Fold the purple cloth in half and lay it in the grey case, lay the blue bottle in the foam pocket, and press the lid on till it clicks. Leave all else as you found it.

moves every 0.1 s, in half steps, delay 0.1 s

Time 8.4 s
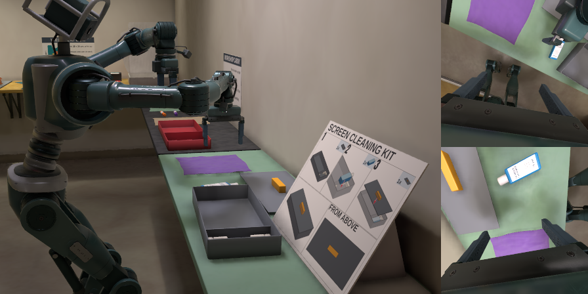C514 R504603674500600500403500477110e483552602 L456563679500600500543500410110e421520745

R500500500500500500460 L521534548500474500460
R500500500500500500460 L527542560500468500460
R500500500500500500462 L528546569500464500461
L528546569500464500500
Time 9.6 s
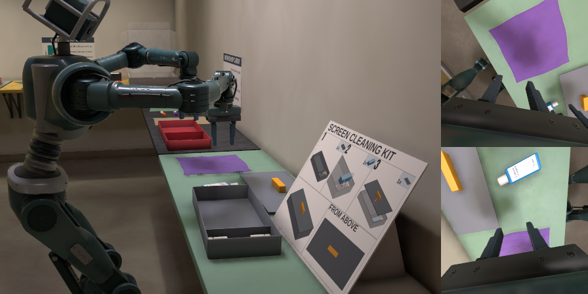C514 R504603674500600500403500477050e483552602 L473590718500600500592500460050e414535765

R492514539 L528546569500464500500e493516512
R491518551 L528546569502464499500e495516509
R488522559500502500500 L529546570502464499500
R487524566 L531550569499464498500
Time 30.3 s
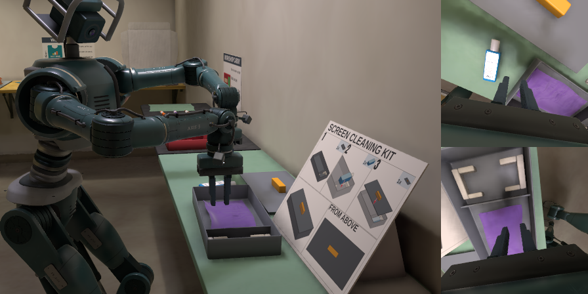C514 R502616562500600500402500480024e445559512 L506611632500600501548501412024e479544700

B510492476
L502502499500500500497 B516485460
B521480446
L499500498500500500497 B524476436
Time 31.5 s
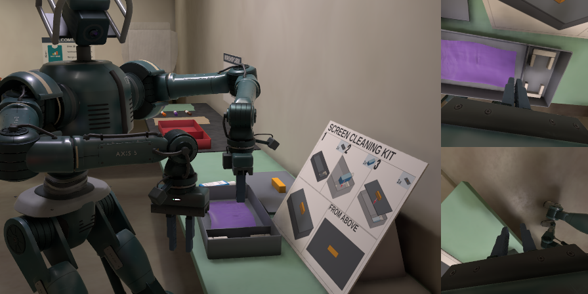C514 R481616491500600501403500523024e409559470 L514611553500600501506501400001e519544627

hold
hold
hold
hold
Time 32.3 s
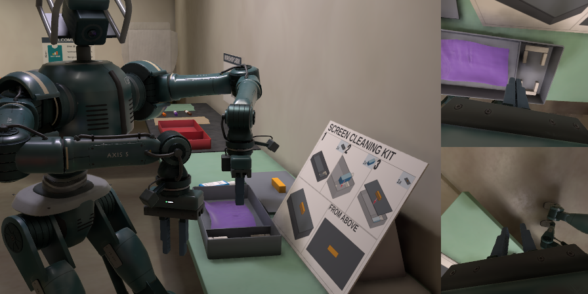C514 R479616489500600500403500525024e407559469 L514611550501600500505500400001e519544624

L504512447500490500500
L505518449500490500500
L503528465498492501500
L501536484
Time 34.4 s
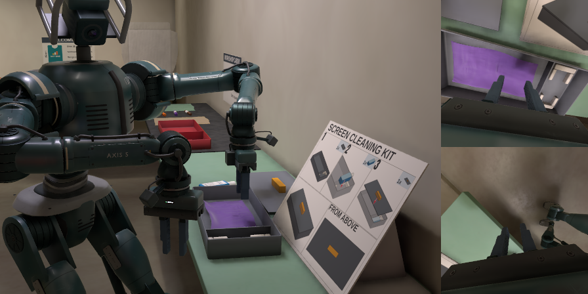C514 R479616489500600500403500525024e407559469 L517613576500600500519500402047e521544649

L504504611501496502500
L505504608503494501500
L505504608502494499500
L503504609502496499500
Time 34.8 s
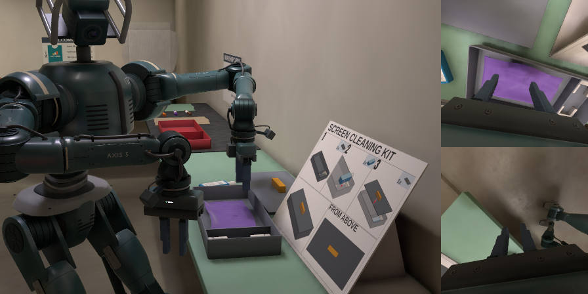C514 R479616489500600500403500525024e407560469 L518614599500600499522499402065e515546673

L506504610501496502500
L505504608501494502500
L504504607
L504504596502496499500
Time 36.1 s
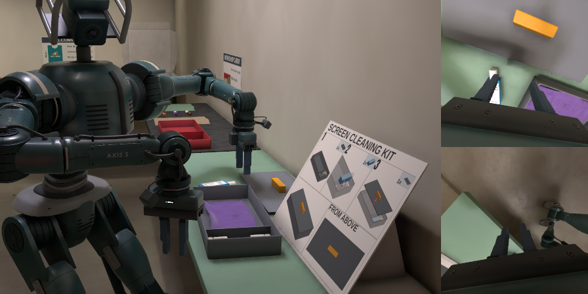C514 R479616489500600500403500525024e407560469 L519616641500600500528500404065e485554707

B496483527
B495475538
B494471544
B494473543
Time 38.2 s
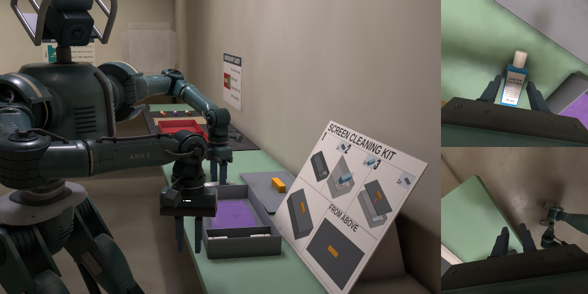C514 R487616491500600500400500508024e419559459 L500631648500600500545500411053e457554706

hold
L500500500500500500497
hold
L500500500500500500497
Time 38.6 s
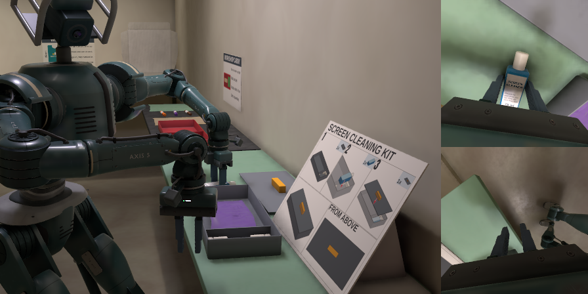C514 R487616491500600500400500508024e419559459 L500633648500600500545500411047e458554706

hold
L500500500500500500497
hold
L500500500500500500497
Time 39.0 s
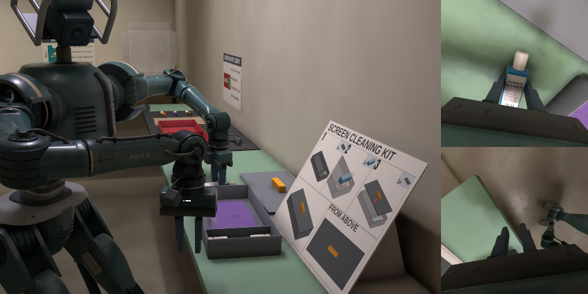C514 R487616491500600500400500508024e419560459 L500633648500600500545500411041e458554706

hold
L499496498
L500474500
L501448497
L502428490
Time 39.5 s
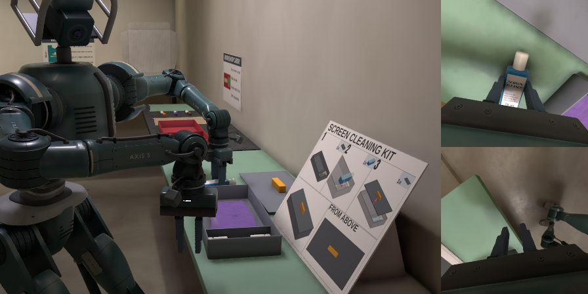C514 R487616491500600500400500508024e419560459 L500629648500600500545500411040e457554706

L504422476500502500500
L509440445500504500500
L513466412500508500500
Re500502500 L515486393500510500500e602476436
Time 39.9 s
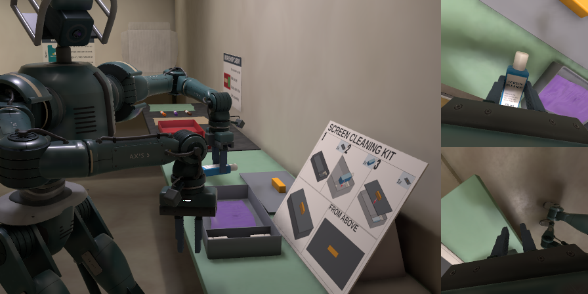C514 R486616491500600500400500508024e419560459 L501616640500600500543500410040e460553705

L515498387500510500500
L516502386500508500500
L516504386500508500500
L516502386500510500500
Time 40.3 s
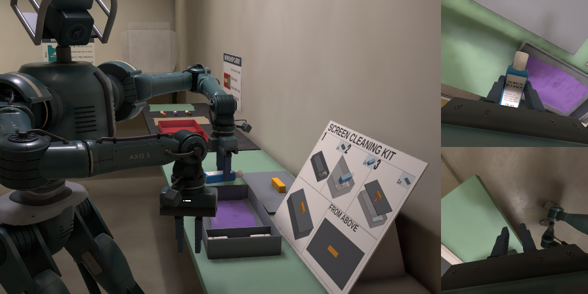C514 R487616491500600500400500508024e419560459 L504615616500600500537500407040e481548689

L515502387498510501500e565490400
L515502387497510499500e556488394
L517502388499510498500
L517502388499510498500
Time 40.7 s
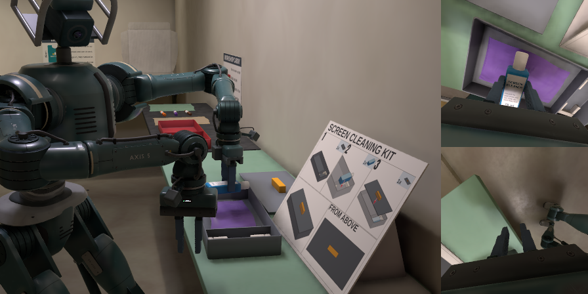C514 R487616491500600500400500508024e419560459 L508615591500600500530500405040e496546667

L515504388498510501500
L515502387498510501500
L516502386499510498500
L517502388499510498500
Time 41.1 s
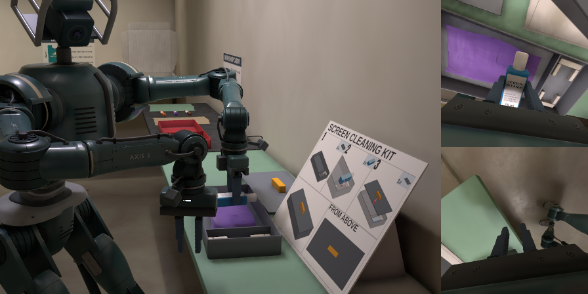C514 R487616491500600500400500508024e419560459 L511616567499600500523500403040e503548644

L516504390499510498500
L514504396500510500500
L513506407500508500500
L510520438499506498500
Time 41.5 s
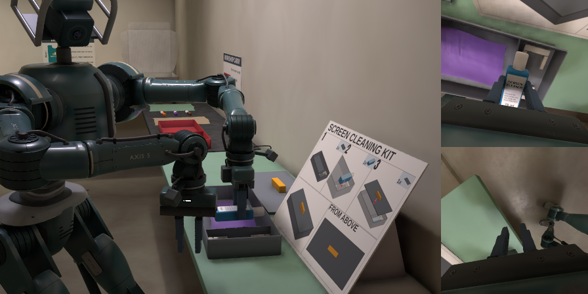C514 R487616491500600500400500508024e419560459 L514617544499600501516501401040e502550620

L507534468
L506542490
L504540498
L502524499
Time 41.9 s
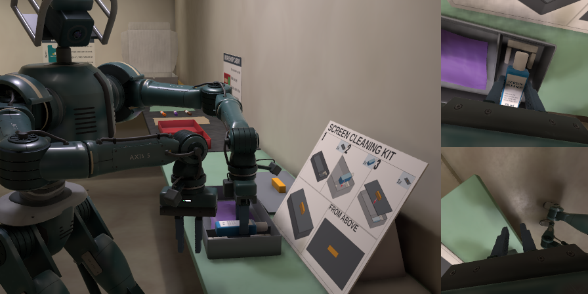C514 R487616491500600500400500508024e419560459 L515624538500600500515500401040e499555609

L501508502
L501500502
hold
L500500500
L499504498
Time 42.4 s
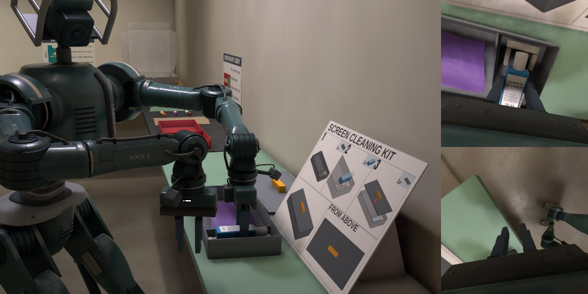C514 R487616491500600500400500508024e419560459 L515626538500600500515500401040e499556609

L497508499
L497510499
L500510500
L500512500
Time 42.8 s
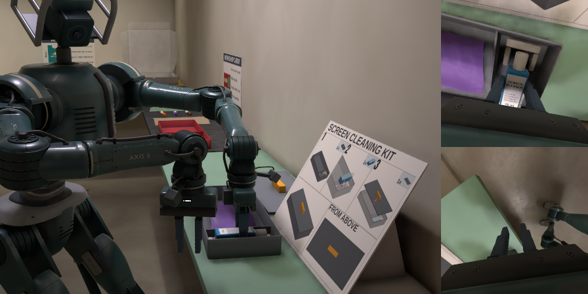C514 R487616491500600500400500508024e419560459 L515628537500600500515500401040e499557609

L500512500
L500512500
L500512500
L498512501
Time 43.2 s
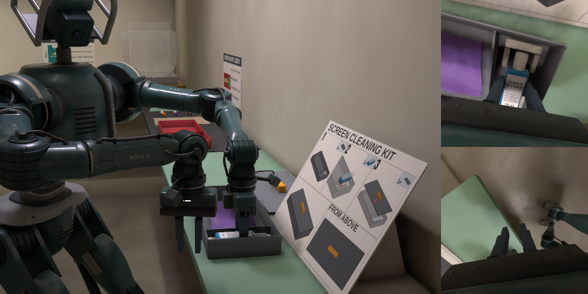C514 R487616491500600500400500508024e419560459 L515630537500600500515500401040e498559609

L500510500
L500506500498500501500
hold
hold
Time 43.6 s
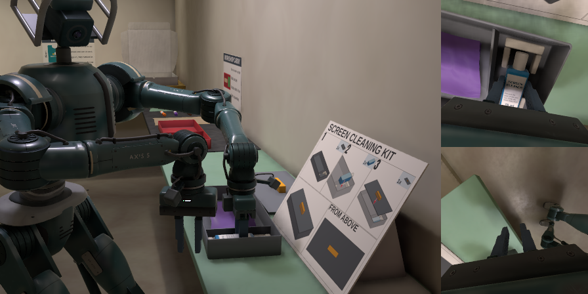C514 R486616491500600500400500508024e419560459 L515632537500600500515500401040e498560609

L500502500500500500514
L500500500
hold
R503498501 L500496500
R517488507 L502474499
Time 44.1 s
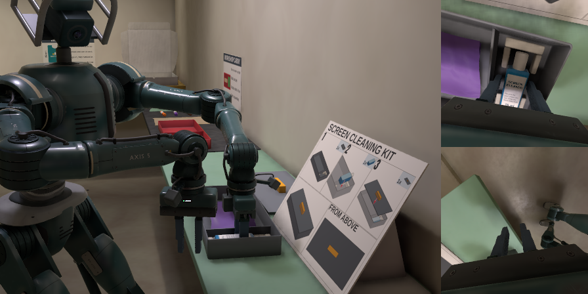C514 R487616491500600500400500508024e419560459 L515632537500600500515500401054e498560609

R534474515500498500500 L503450501
R554460525500496500500 L502430504500498500500
R568452532499496498500 L503426510501494502500
R576446539499494498500e572470550 L512442539501484502500e512462539
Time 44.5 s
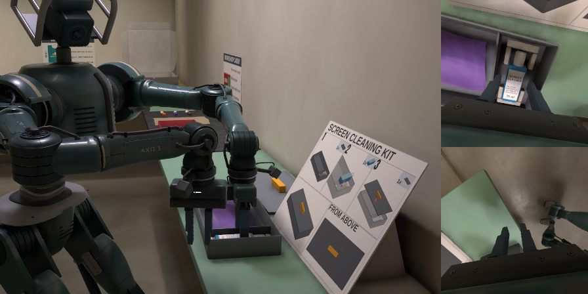C514 R493611494499600500400499506024e425558462 L515623538500600499515499401054e499555610

R578444543498494501500e575466560 L522466569500472500500e518468565
R579446549497492499500e571470566 L526486587500464500500
R573452556499490498500 L526498592500460500500
R558464570499488498500 L529502593500460500500
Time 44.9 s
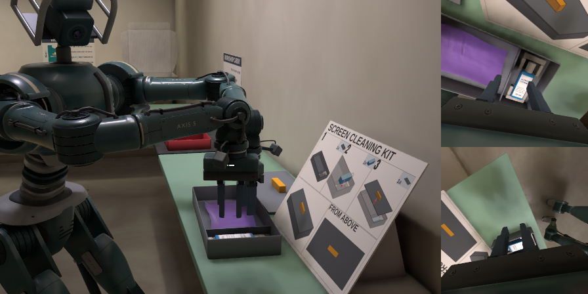C514 R509600503499600500400499502024e441552474 L519614550500600499533499406054e502548623

R537482582500486500500 L529504593501460502500
R505506584500484500500e524498537 L529504593501462502500
R479524577499484498500e508510512 L529502593502462499500
R471530556501488497500e499516498 L529502593502460499500
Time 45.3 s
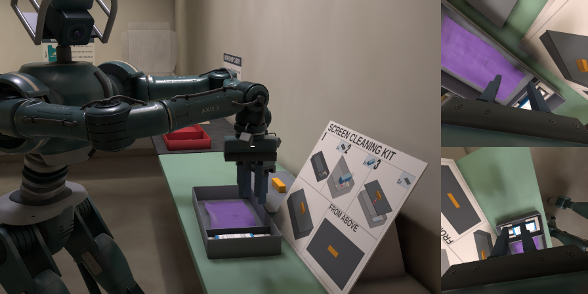C514 R517596520499600500400499491024e451550487 L525615570500600499559500419054e503548641

R475524536502492499500e497514495 L529500593500460500500
R485516516501496502500e498508496 L527504594500462500500
L529502593500462500500
L529502593503460501500
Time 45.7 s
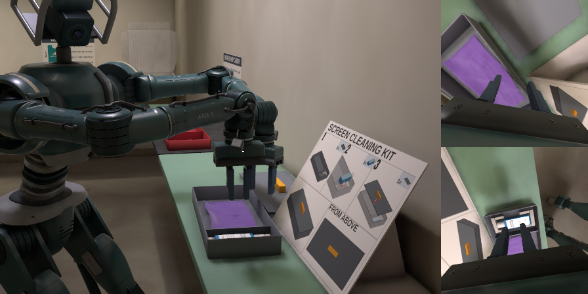C514 R512601528500600500401500485024e450552487 L531615589500600499580499439054e500547657

L529502593503460501500
L529502593500460500500
L527502594500462500500
L526504592500462500500
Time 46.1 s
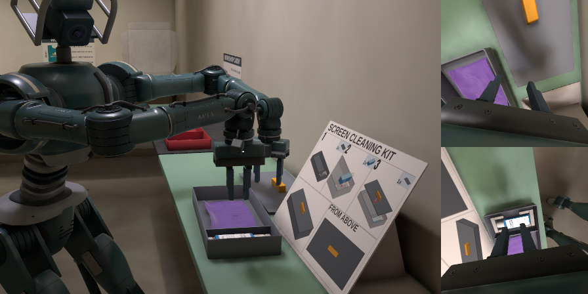C514 R512601528500600500401500485024e450552487 L537615609500600500594500465054e495548670

L528504591502460499500
L529502593502460499500e477500535
L529502593500462500500e476498534
L527500585500464500500e480500527
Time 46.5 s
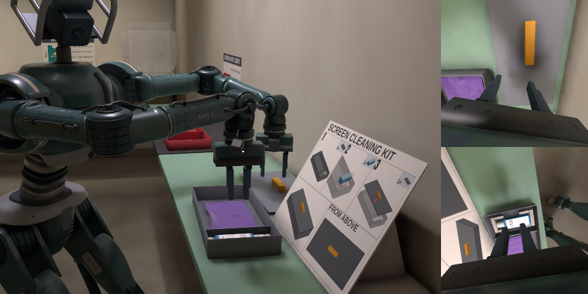C514 R512601528500600500401500485024e450552487 L543616629500600500600500494054e489549680

L524500573500468500500e484504521
R500500500 L516502552502478499500e487504515
L508502531502488499500e495500507
L504500513
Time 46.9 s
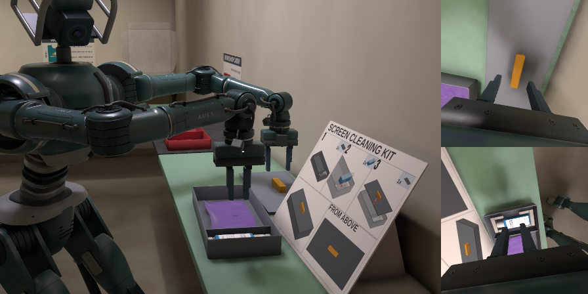C514 R512601528500600500401500485024e450552487 L548616644500600499599500516054e485549685

L502498504500498500500
hold
hold
L500524496
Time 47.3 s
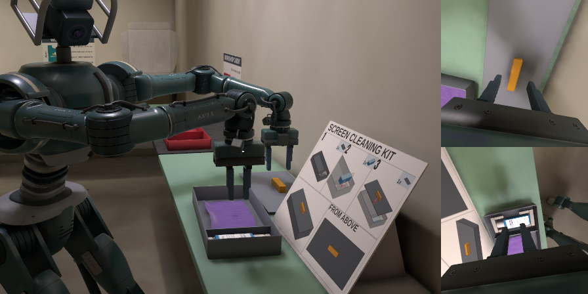C514 R512600528500600500401500485024e450552487 L548616646500600500598500519054e485549685

L499546494
L498554496
L499548498
L499544498
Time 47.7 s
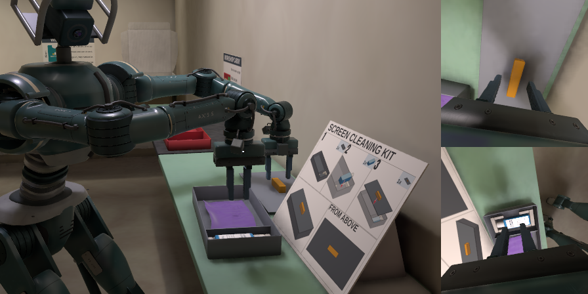C514 R512600528500600500401500485024e450552487 L548625645500600500598500519054e486552684

L499538498500500500460
L500524500500500500460
L500510500500500500460
L500502500500500500460
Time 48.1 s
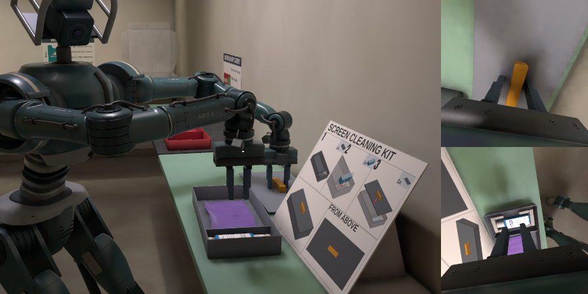C514 R512600528500600500401500485024e450552487 L548632645500600500598500519039e487554683

L500500500500500500465
hold
hold
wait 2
L498476501
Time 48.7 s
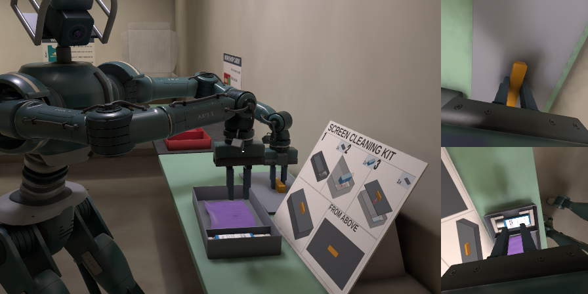C514 R512600528500600500401500485024e450552487 L548632645500600500598500519022e487554683

L500452500
L502430499
L496426497500502500500
L473434491500510500500
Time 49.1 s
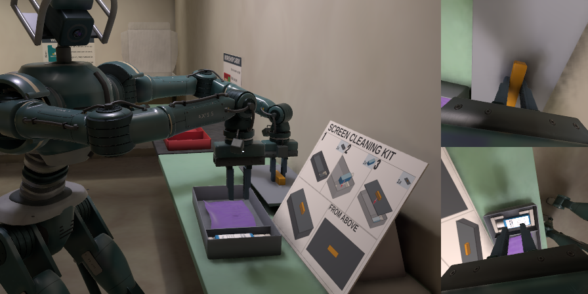C514 R512600528500600500401500485024e450552487 L548623645500600500598500519022e486552684

L445450482500520500500
L424468474500530500500
L413482466500534500500
L413492448498530501500e483492515
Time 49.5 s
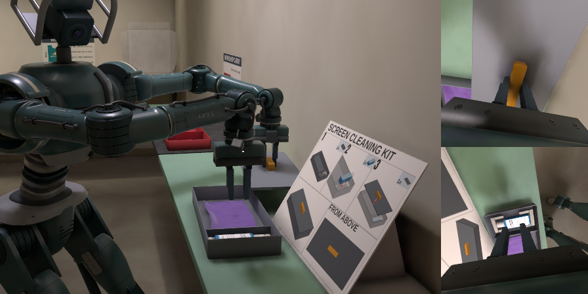C514 R512600528500600500401500485024e450552487 L538612642501600500600499505022e481549690

L423494431498522501500
L437498415499512503500
L453502405
L465504399500496500500
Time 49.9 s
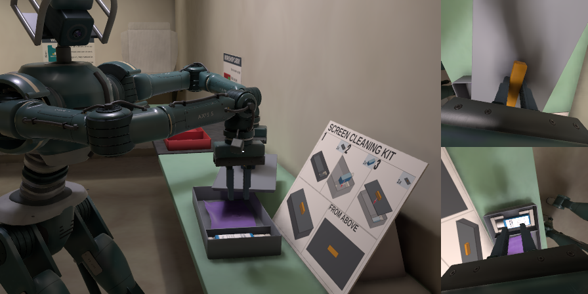C514 R512600528500600500401500485024e450552487 L522611628500600500599500489022e480548690

L472504396499490498500
L476508394500488500500e554492423
L479510395500486500500e551488416
L480510394500482500500
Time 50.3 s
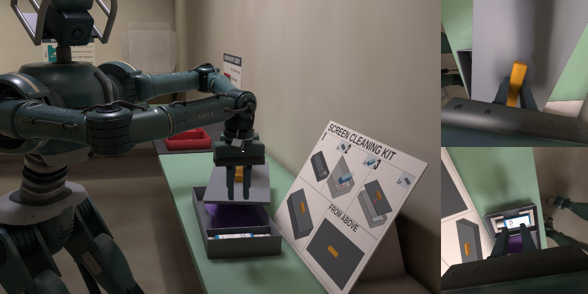C514 R512600528500600500401500485024e450552487 L515612607500600500600500494022e491547677

L481508396498480501500
L484510401497482499500
L486510411499484498500
L490508432500488500500
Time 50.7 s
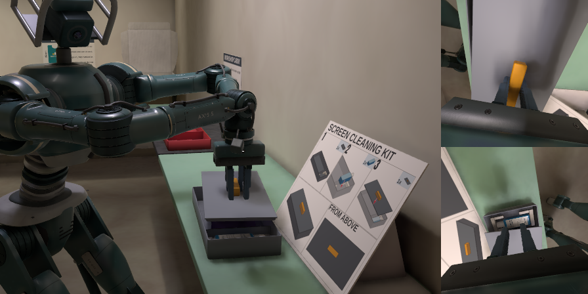C514 R512600528500600500401500485024e450553487 L511615585500600500600500508022e500546657

L494504454498492501500
L496500478
L499500494499498498500
hold
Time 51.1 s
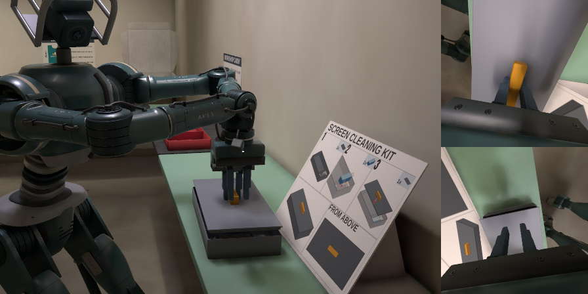C514 R512600528500600500401500485024e450553487 L509616574500600500599500515022e502547647

hold
L498504501
L496512500501498502500
L497516499
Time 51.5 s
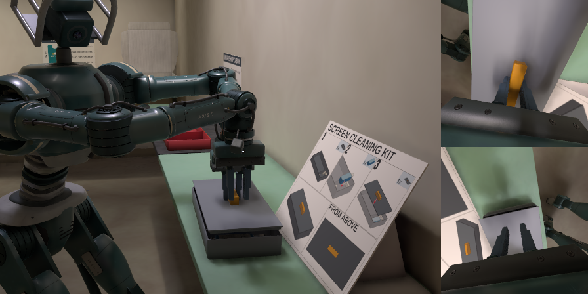C514 R512600528500600500401500485024e450553487 L509616574501600500599499515022e502547647

L500514500500500500500
L500514500
L498514501
hold
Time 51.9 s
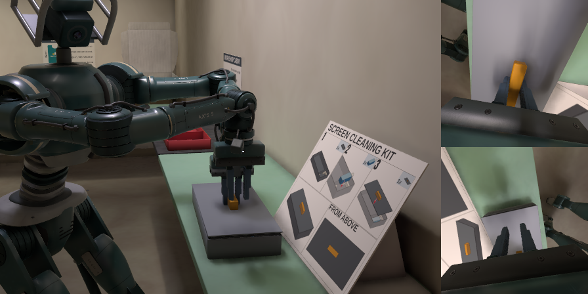C514 R512600528500600500401500485024e450553487 L509620574500600500599500516022e502549647

hold
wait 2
L500510500
L500516500
L498522501
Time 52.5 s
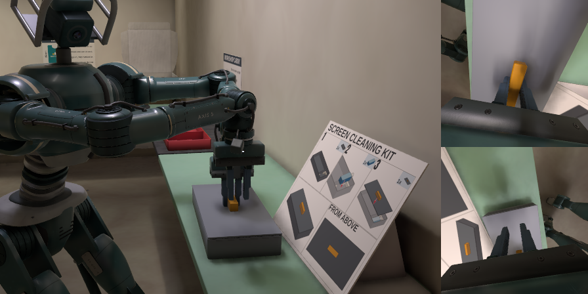C514 R512600528500600500401500485024e450553487 L509620574500600500599500516022e502549646

L499528503
L499534503
L499538503
L499540503
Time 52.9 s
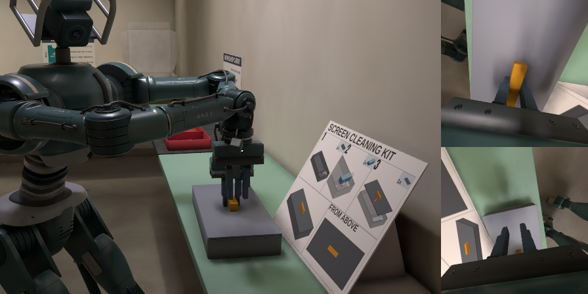C514 R512600529500600500401500485024e450553487 L509620573500600500599500516022e502550646

L499542503
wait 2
L500510500
L499514503
L498508501
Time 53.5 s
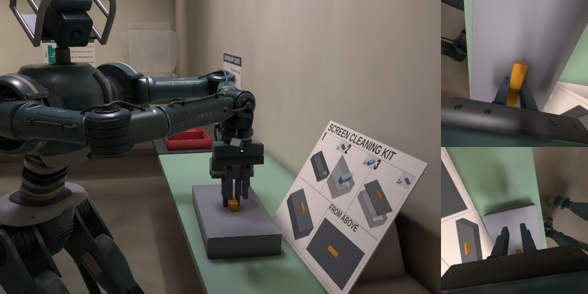C514 R512600529500600500401500485024e450553487 L509621573500600500599500516022e502550646

L498502501
L498498501
L498494501
hold
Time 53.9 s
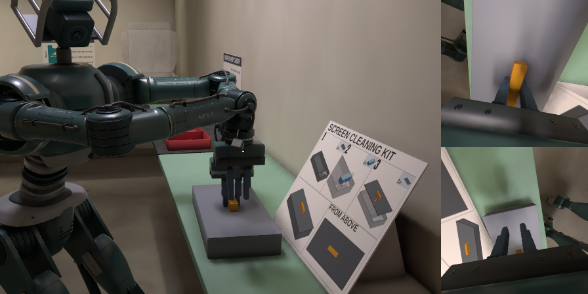C514 R512600528500600500401500485024e450553487 L509621573500600500599500516022e502550647

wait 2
L500496500
L500500500500500500532
hold
L500502500
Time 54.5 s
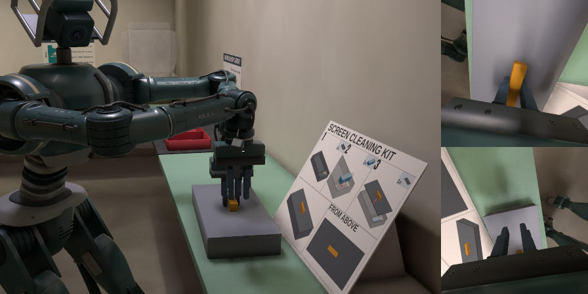C514 R512600528500600500401500485024e450552487 L509620574500600500599500516026e502550647

hold
L500500500
L500484500
L500464500
